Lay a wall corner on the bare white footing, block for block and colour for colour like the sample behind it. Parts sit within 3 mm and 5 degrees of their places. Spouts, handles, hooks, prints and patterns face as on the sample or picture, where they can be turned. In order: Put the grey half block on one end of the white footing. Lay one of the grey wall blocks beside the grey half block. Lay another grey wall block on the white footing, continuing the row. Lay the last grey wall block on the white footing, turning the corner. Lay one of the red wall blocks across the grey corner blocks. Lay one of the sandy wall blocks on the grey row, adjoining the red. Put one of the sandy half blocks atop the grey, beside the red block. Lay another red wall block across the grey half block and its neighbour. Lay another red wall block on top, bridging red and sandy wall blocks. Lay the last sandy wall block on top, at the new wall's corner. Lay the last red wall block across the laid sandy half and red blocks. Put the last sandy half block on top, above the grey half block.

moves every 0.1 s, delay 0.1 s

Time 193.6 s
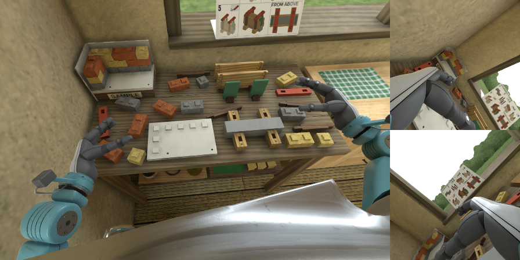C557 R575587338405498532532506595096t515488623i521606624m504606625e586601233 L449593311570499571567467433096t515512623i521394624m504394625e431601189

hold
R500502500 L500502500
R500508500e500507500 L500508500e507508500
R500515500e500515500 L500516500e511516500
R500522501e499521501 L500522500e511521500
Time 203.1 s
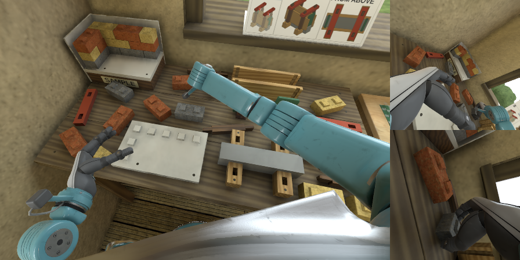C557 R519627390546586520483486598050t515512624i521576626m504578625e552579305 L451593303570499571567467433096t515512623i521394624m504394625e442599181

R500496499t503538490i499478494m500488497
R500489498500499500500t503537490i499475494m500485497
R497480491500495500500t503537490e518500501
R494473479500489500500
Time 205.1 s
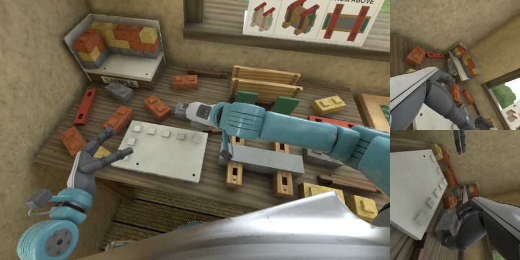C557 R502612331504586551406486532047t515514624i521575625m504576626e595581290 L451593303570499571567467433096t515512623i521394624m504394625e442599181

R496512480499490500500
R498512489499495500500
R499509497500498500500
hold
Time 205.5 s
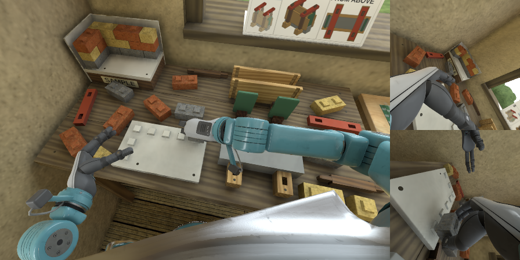C557 R501616323498586551403486520047t514514624i521575625m504576626e597582287 L451593303570499571567467433096t515512623i521394624m504394625e442599181

hold
hold
R499503501
R498508501501499500500
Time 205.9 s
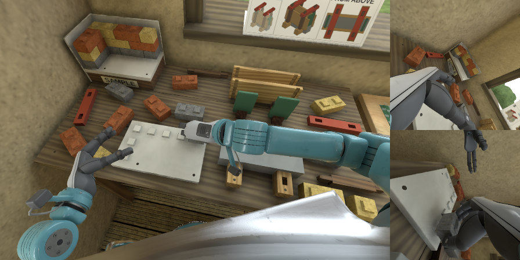C557 R500618324498586551403486520047t514514624i521575625m504576626e597582287 L451593303570499571567467433096t515512623i521394624m504394625e442599181

R499509500
R500507500
R500506500
R499506500
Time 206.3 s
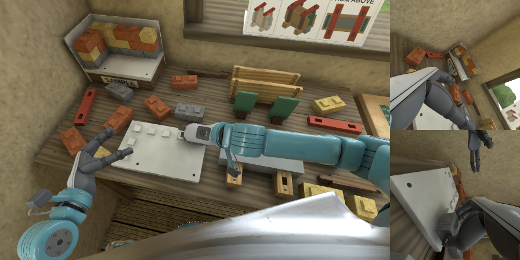C557 R500621324497586552403486519047t514514624i521575625m504576626e597583286 L451593303570499571567467433096t515512623i521394624m504394625e442599181

R500505500
R500504500
hold
R500502501
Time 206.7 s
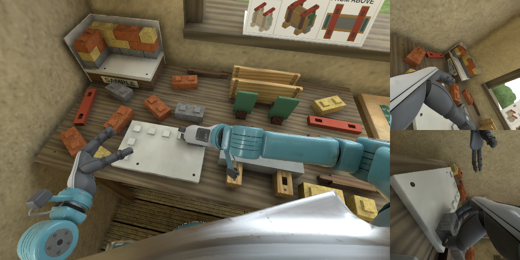C557 R500623324497586552403486519047t513514624i521575625m504577626e597584286 L451593303570499571567467433096t515512623i521394624m504394625e442599182

hold
R501502501
Rt504538489m501486495
Rt502520497i500488498m501492498 L499500502500501501500t500495501i500505501m500506500
Rt500499500i500499500m500499500 L498500505500501504500t500489501i500511501m500511500e490503505
Ri500501500m499501500 L497501509500503508500i500512501m500512500e480505511
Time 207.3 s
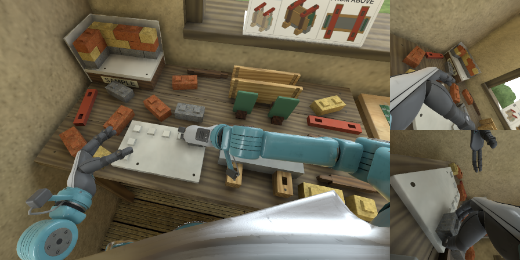C557 R500623324497586552403486519048t514513624i521575626m504577626e597584286 L451593304571501570567469433093t515507624i521400625m504399625e440599183

R501501501t500499500i500502500m499502500 L495501514500505512500t500488500i500512500m500512500e471507518
Rt500499500i500502500m500502500 L493501519500506515500t500497500i500499500m500501500
R500499501t500498500i500502500m500502500 L492502521500507516500t500489501i500506501m500504500
R500498500t501494500i500508500m500507500 L492502521500507517500t500497500i500502500
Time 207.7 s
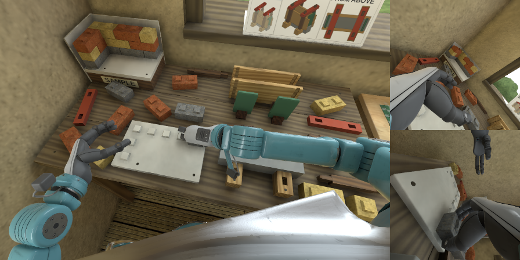C557 R500623324497586552403486519053t514511624i521578626m504579626e597584285 L449594311575515564566482427076t515498625i521407626m504407625e428602192

R500497500i500509500m500507500 L492501520501507518500t500495500i500503500m500505500
R500494500t501497500i500507500 L493501520501507518500i500501499m500505500
R500488500t501500500i500502500 L493502521500507517500i500503500
R499481502498503500500 L493502521500507517500e477497529
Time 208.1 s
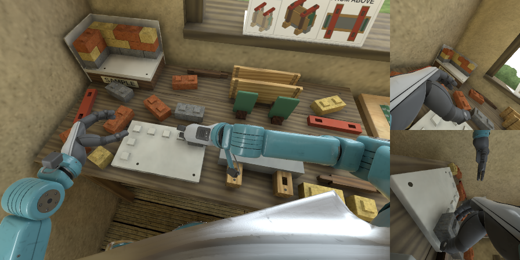C557 R500620324497586552403486519065t514506624i521586626m504586626e597583286 L445595319575534556560499420065t515493625i521412626m504413625e415602204

R498473506495507500500 L493502521500507517500t500488499i500506500m500504499e478495529
R497473509492511501500 L493502520500507517500t499500500i500501500m500501500e477493528
R497480511490514502500 L493502520500507517500t500502500e477491528
R498487512489515502500 L493502521501507517500t500506500e479490528
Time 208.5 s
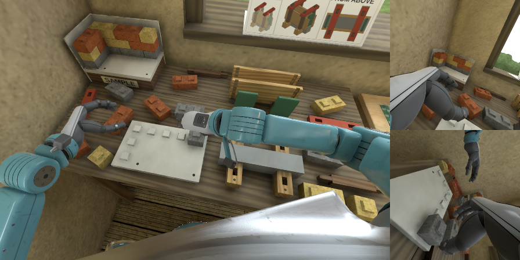C557 R499610327503591542407487534064t515507624i521586626m504586626e592582292 L442597328570553549550513414060t515490624i521415626m504415625e405599216

R498491513489515503500 L493502521501507518500m500499500e481488528
R498493513490515504500 L494502520500507518500e483487527
R498495512491515504500 L494502520500507517500e485487527
R498496512491515505500 L494503520500507517500e488487526
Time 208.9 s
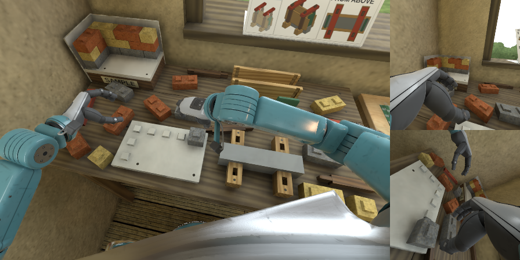C557 R499607332506596527417489555064t515507624i521586626m504586626e585583295 L439599336559569542536525410063t515493624i521414626m504414625e398594228

R498498512491515505500 L494503520500507517500e490487526
R499498512491515506500 L494503520500507517500
R499499512492515506500 L494504520501507517500
R499500512492515507500 L494503521501507517500
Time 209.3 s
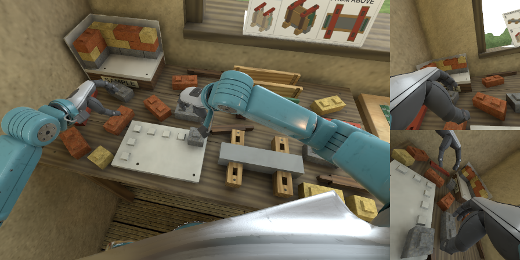C557 R498606336502599513433492573064t515507624i521586626m504586626e581584296 L436601345544582537519532407063t515493624i521414626m504414625e394589238

R499500511493515507500 L494503521500507517500
R499500511493515508500 L495504520500507517500
R499501511494515508500 L495505520501508518500
R500502511494515508500 L495505520501508518500
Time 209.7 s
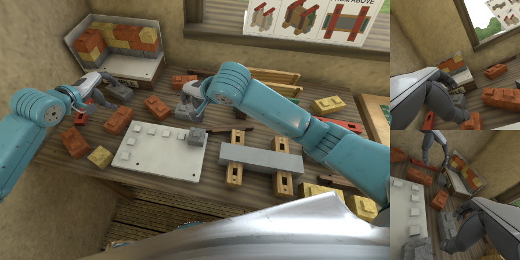C557 R497607341492600503451494587064t515507624i521586626m504586626e577587295 L433603353525591534499535406063t515493624i521414626m504414625e394583248

R500502511495515508500 L495505520500507517500
R500503511495516509500 L495505520500506517500
R500504510496516510500 L495506520501507517500
R500504510496515510500 L495506519501507517500
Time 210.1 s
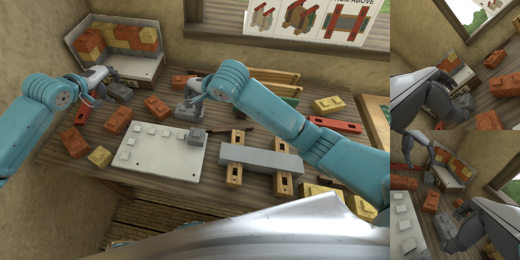C557 R497608345479598499473496596064t515507624i521586626m504586626e574590292 L430605362505594533481533408063t515493624i521414626m504414625e396579257

R500505510497515509500e496506494 L495507519500507517500
R499505510498515510500 L495508520500507517500
R499506509498515510500 L495508520500507518500
R500506509498515510500 L495509520501507518500
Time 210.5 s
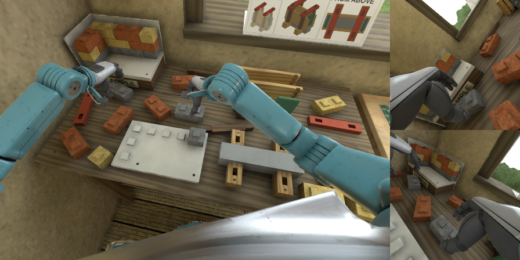C557 R496610349465594500496498600064t515507624i521586626m504586626e572593289 L427609370485593533464526411063t515493624i521414626m504414625e399574266

R500507509499515510500 L495511519501507517500
R500509509500514509500 L495512518500507515500
R499510507500512508500 L496512515500506513500
R499510505500509506500 L497512511501504510500
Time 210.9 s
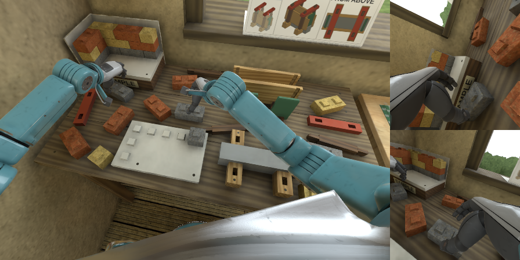C557 R495613353453588507516500599064t515507624i521586626m504586626e569597284 L424613378468587536450517415063t515493624i521414626m504414625e405571272

R500511502501505503500 L498512507501502507500
R500509501501502501500 L499508503
L500504501
hold
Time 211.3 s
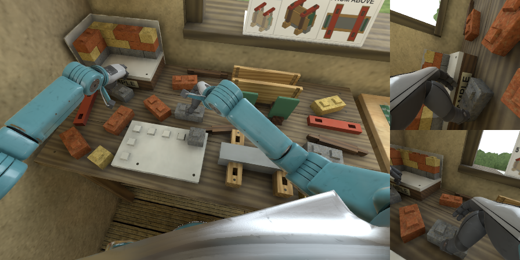C557 R495616354451587510520500598064t515507624i521586626m504586626e569598281 L423617380463585538447514416063t515493624i521414626m504414625e407571274

hold
hold
R500506500
R500513500
R500518499
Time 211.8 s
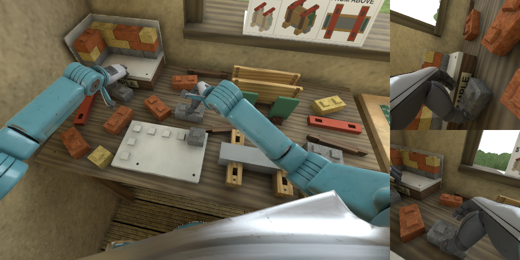C557 R495618354451587510520500598064t515507624i521586626m504586626e569599280 L424617380463585538447514416063t515493624i521414626m504414625e407571274

R500519499t500503500i500498500m501497500
R500516500t500506500i500496500m501495500
R500512500m500495500
R500507500t500505500i500496500m500495500
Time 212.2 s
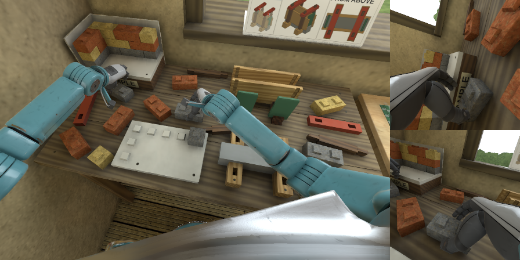C557 R495625354451587510520500598058t515510624i521583626m504583626e569600278 L424617380463585538448514416063t515493624i521414626m504414625e407571274

R500504500t500504500i500496500m500494500
Rt500504500i500496500m500494500
Rt500499500i500495500m500499500
Ri500495500
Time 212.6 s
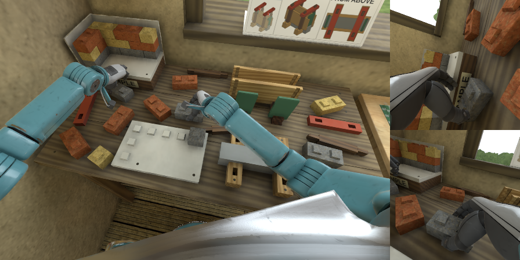C557 R495627354451587510520500598050t515513624i521579626m504578626e569600278 L424617380463585538448514416063t515493624i521414626m504414625e407571274

Rt500501500i500499500m500498499
Rt501516498i500492498m500494498
Rt502530494i499484496m500489497
Rt503538489i499477494m500487496
R500495500t503537490i499478495
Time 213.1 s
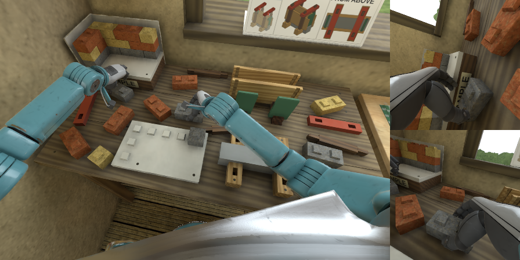C557 R495627354451587510520500598047t515515624i521577625m504577625e569600278 L424617380463585538448514416063t515493624i521414626m504414625e407571274

R500488500t503537489i500477494m500486496e502497506
R496474502e499494512
R491460504
R480453506
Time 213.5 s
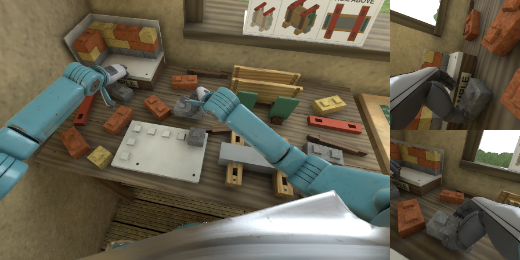C557 R493618354452587510520500598046t515516624i521577625m504577625e567598282 L423617380463585538448514416063t515493624i521414626m504414625e407571274

R468457506e472485528
R462471495e476485524
R466489475e488492513
R479505458e498504495
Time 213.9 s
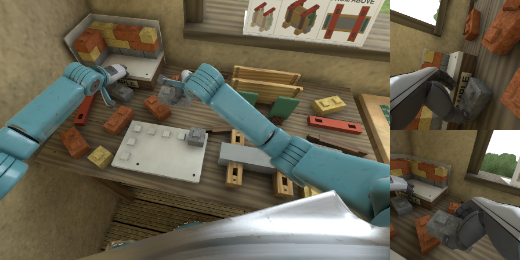C557 R480606351452587510520500598046t515516624i521577625m504577625e558593291 L424617380463585538448514416063t515493624i521414626m504414625e407571273

R494513450e507514480
R503517452e512517473
R507518460e511517470
R506516473
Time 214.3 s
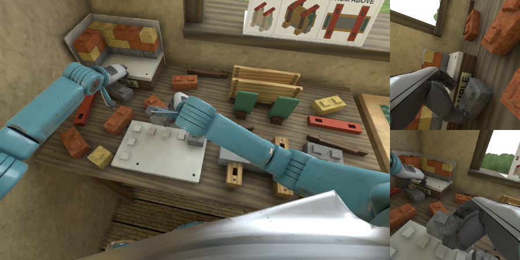C557 R479612332451587511521500598046t515516624i521577625m504577625e562599281 L424617380463585538448514416063t515493624i521414626m504414625e407571274

R504513486
R502509495
hold
R500500500
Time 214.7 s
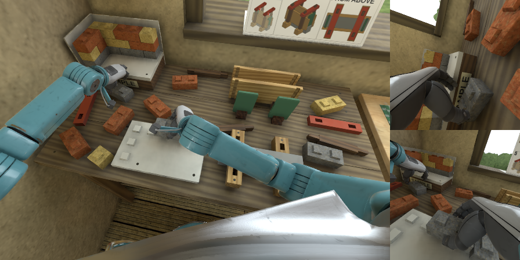C557 R480617328451587510520500598046t515516624i521577625m504577625e564601276 L424617380463585538448514416063t515493624i521414626m504414625e407571274

hold
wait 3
R502503500500500501500 L500506500
R504507499 L500513500
R505508499 L501518500
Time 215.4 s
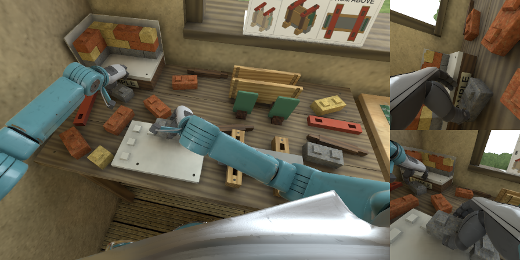C557 R480618329451586510520500598046t515516624i521577625m504577625e565601275 L424618380463585538448514416063t515493624i521414626m504415625e408572274

R503506500 L500522499t500497500i500501499m500502500
R501506502 L499525499t500494500i500504500m501504501
R500507502499500500500 L497527499i500504500
R500506502 L496527499t500495500i500505500
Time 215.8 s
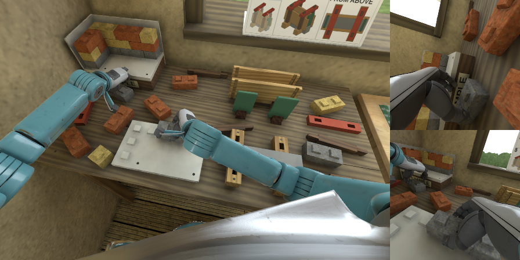C557 R481621329451586510520500598046t515516624i521577625m504577625e566602276 L424620381465583543447520418057t515489624i521417625m500418624e409574274

R500505502 Lt500496500i500505500m504503501
R499504502 L495526499t500496500i500505500
Lt500496500i500505500
L495526499490498503500t500496500i500505500m504503502
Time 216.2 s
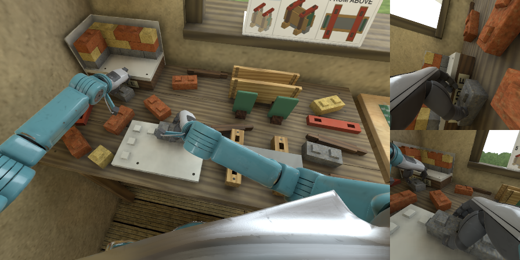C557 R481622329450586511521500598046t515516624i522577625m504577625e566602275 L425621382466582545447522418050t515485624i521422625m500419623e408575273

Lt500496500i500505500
Lt500496500i500505500
L495526498t500496500i500505500m504498502
Lt500496500i500505500
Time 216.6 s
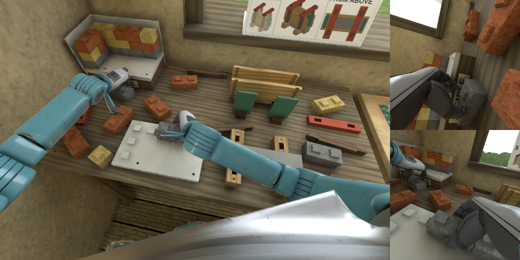C557 R481622329450586510521500598046t515516624i522577625m504577625e566602275 L425620382465582545447522418043t515482624i521428625m500419624e408575273

Lt500496500i500505500
Lt500496500i500505500m504499502
Lt500496500i500505500m505499502
Lt500496500i500505500
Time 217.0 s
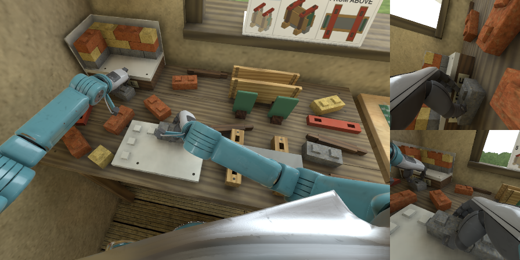C557 R481622329450586510521500598046t515516624i522577625m504577625e566602275 L424621382465582545447522418038t515479624i521434626m500417624e408575273

R499502502t503525495i499484497m501490498 Lt501495500i500500499
Rt501506500i500496500m500498500 Lt501495500
R499501502t500499500i500501500m500501500 Lt501498499i500503499
R499500502t500499500i500501500m500501500 Lt501494498i500507499m504501501
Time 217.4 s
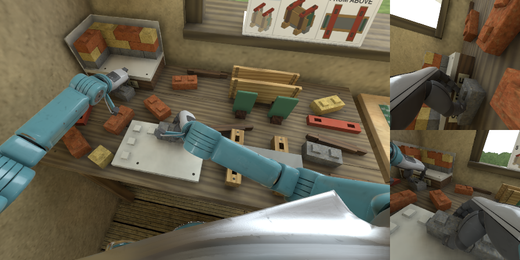C557 R481622329450586510521500598048t515515624i521578625m504578625e566602275 L424621382465582545447522418035t514475625i521434625m500417624e408575273

R499500502t500498500i500501500m500501500
R499499502t500498500i500501500m500502500
R499497502t500492500i500506500m500506500 Li500506499
R500492503i500509500m500510500 L496523499
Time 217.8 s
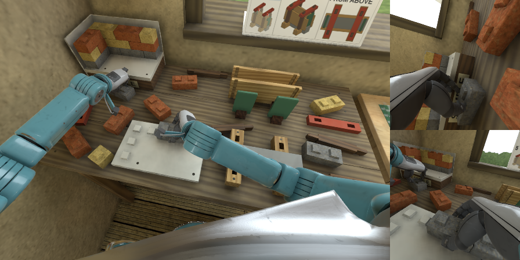C557 R481621329450586510520500598053t515513624i521581626m504581626e566602276 L424621382465582545447522418034t514476624i521436625m500418623e408575273

R502484504t500495500i500509500m500508500 L496519499
R509472507500500499500i500503500m500502500e502494513 L496513499
R518464510i500498500m500497500e507491517 L497504498
R529464513500501498500e515490516 L500489496493498502500
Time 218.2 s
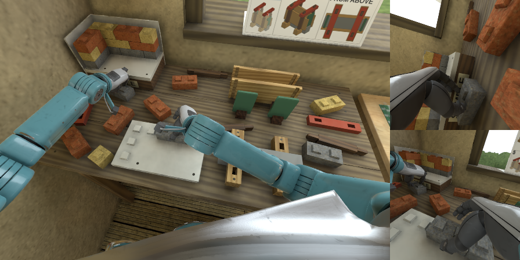C557 R484612330451587510520500598067t515507624i522589626m504589626e567600279 L424620381464583542447519417032t515474624i521438625m501416624e408574273

R538469514500501498500t500501500e523489512 L505474491495498501500t501497500
R544475514501501498500e530488508 L512461483498497501500t501497500i500503499m501502500
R547480514501501498500e535487504 L518464473499495501500t500496500i500503499m501502500
R548484515501502498500e538486501 L523473466500494500500t500503501i500500501m501503500
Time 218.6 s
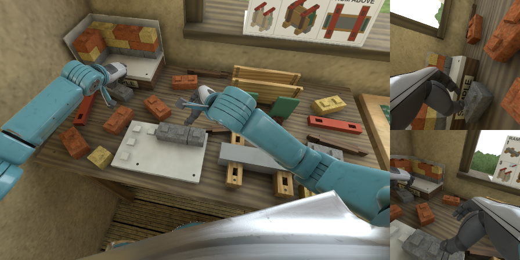C557 R501599335453588512522498598064t515507624i521586626m504586626e579595283 L428609374462584538450515415023t516469623i521443624m504418625e403573270

R549487514501502498500 L526481462501494500500t499501502i500500502m500504501
R550489512501501497500 L528489459502493500500t499500501i500501501m500504500e498512487
R552492510501501497500 L529494458502493500500i500504500m500504500
R552493508501502498500 L529500458502493499500t500495500i500506500m500505500
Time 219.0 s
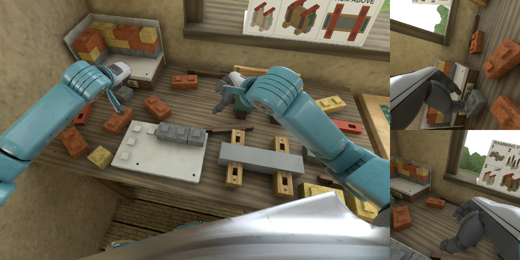C557 R522594341456589514523496597064t515507624i521586626m504586626e596588280 L438601358459584536458518411021t515469624i521443625m504423625e402578264

R552495506501502498500 L529505459501493499500m500505500
R553497504501502497500 L529509459501493500500t500496500i500504500m500504500
R553499501501502497500 L527513462502493500500t500496500m500505500
R553500498501502497500 L523516468502494500500t500496500m500505500
